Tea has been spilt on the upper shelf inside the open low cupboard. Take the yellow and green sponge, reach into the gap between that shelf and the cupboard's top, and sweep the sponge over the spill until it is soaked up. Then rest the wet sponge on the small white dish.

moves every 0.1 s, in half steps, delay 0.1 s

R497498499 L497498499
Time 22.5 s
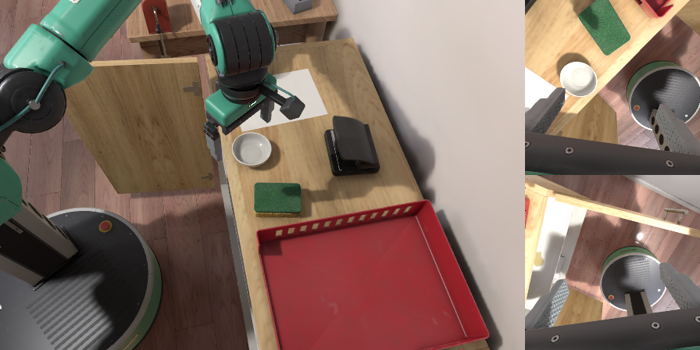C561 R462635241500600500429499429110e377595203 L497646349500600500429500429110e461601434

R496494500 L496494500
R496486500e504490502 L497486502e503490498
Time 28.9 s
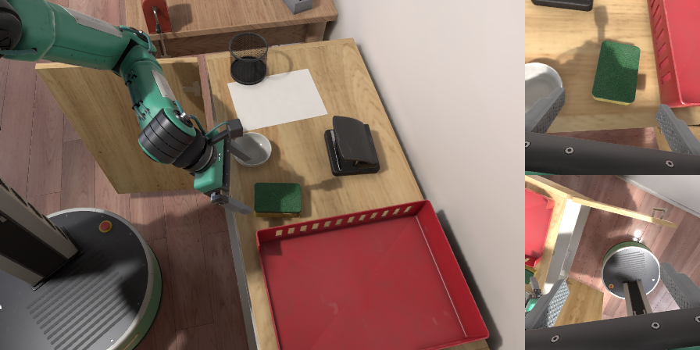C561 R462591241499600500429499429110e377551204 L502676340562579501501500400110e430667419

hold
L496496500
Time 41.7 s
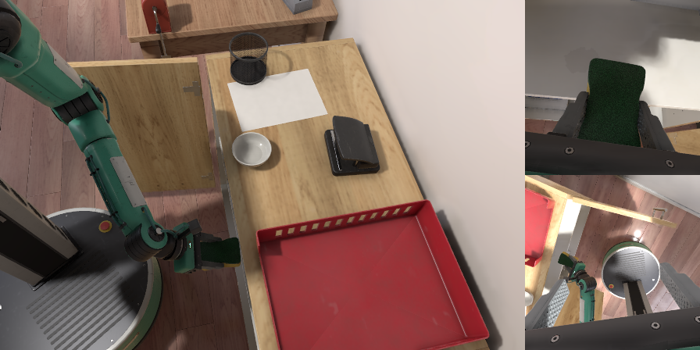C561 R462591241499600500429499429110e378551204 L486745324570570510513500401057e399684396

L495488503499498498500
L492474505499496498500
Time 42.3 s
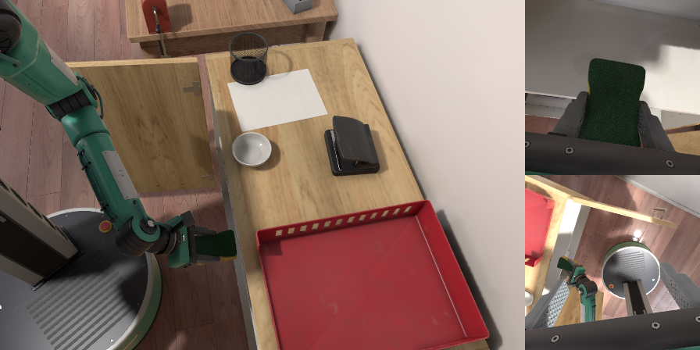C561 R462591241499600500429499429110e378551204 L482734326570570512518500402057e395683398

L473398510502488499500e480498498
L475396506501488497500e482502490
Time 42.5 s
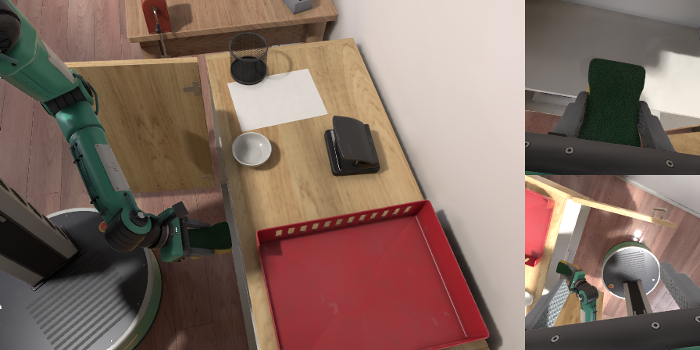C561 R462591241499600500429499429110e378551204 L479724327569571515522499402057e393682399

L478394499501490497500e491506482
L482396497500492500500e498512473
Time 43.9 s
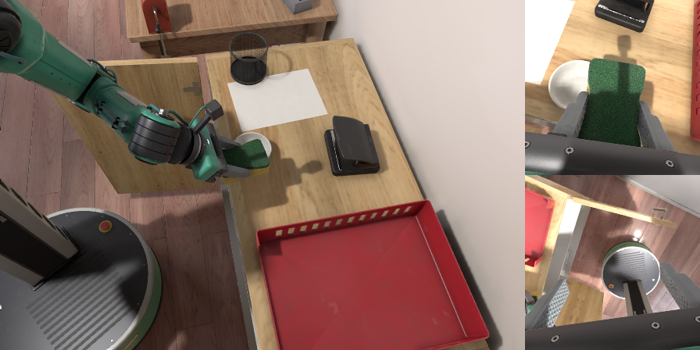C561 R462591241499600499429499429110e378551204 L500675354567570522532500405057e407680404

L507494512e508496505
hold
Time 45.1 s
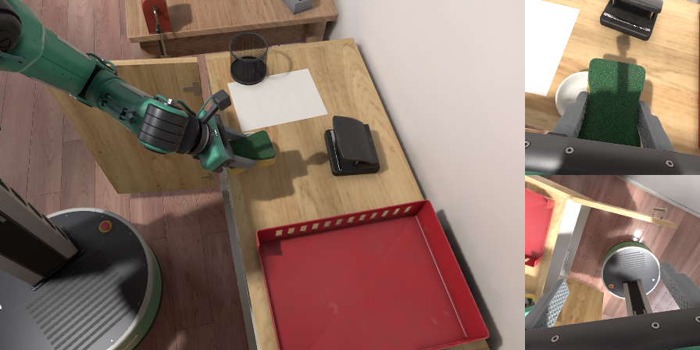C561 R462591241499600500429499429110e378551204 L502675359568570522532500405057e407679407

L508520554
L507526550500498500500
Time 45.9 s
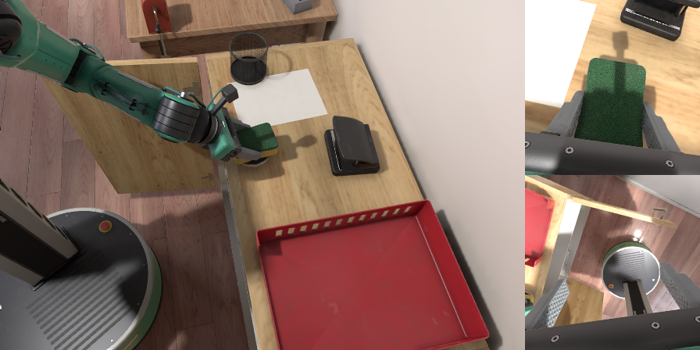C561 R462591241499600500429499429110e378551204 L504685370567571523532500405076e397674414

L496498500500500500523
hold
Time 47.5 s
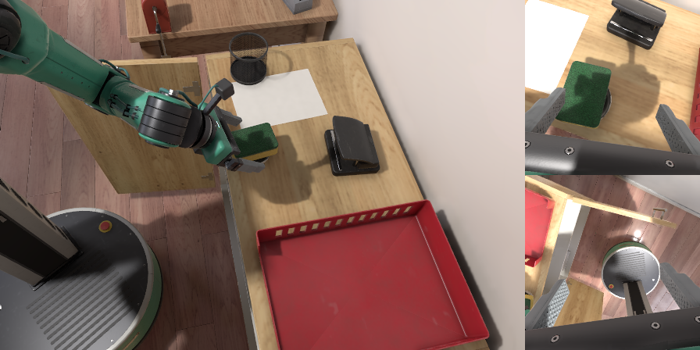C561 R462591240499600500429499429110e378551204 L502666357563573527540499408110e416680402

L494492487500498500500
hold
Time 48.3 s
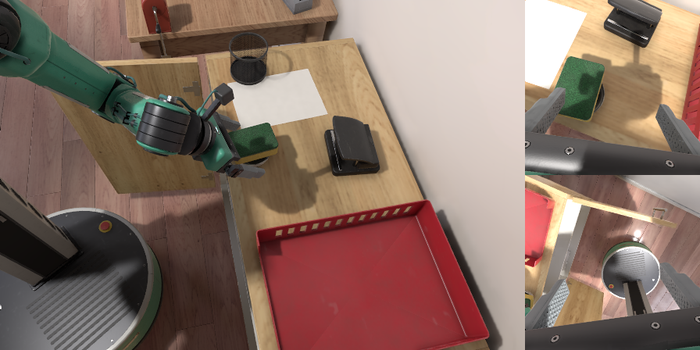C561 R462591241499600500429499429110e378551204 L502665354562573528542500409110e421681398

hold
hold
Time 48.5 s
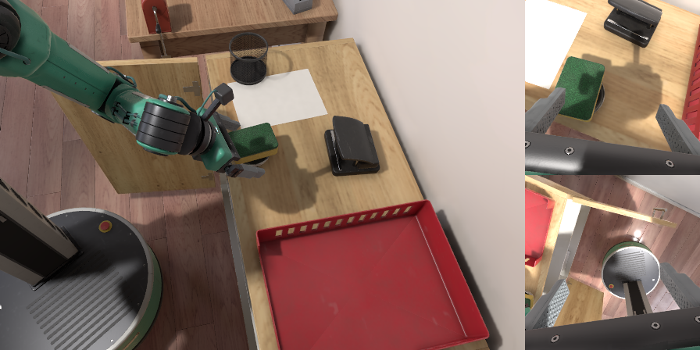C561 R462591241499600500429499429110e378551204 L502665354562573528542500409110e421681398

hold
hold
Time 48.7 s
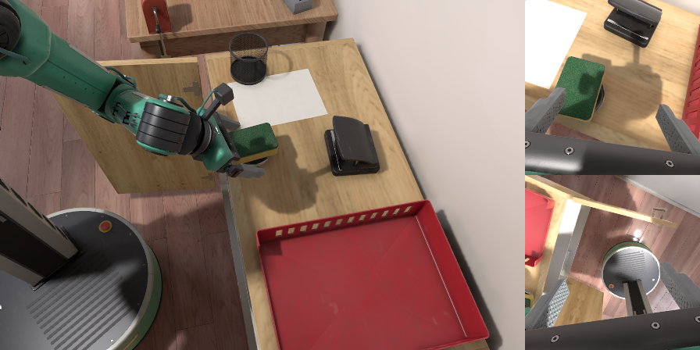C561 R462591241499600500429499429110e378551204 L502665354562573528542500409110e421681398

hold
hold
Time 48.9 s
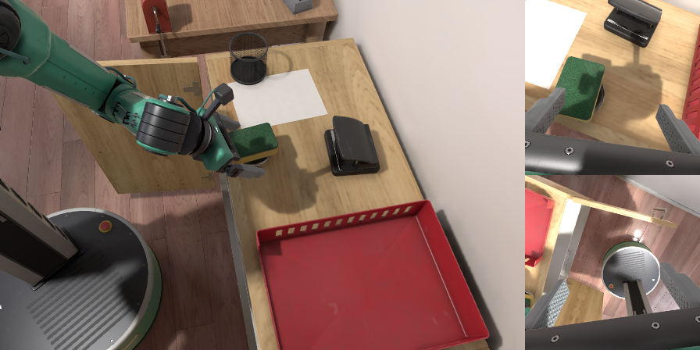C561 R462591241499600500429499429110e378551204 L502665354562573528542500409110e421681398

hold
hold
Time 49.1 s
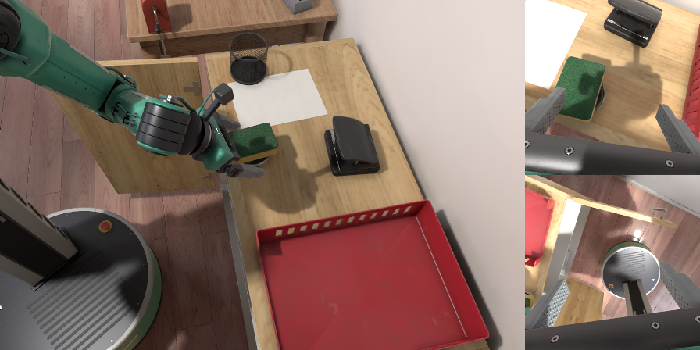C561 R462591241499600500429499429110e378551204 L502665354562573528542500409110e421681398

done
